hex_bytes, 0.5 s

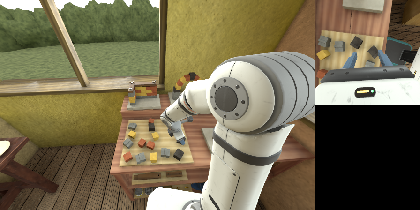R 137 572 390, 36 92 13, 26 3 -97, 65. Base. Head 8 39. Camera 753, 0 63 77, 100 0 0

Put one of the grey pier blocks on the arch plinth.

24D7B971C82F8B6754685800800800800800
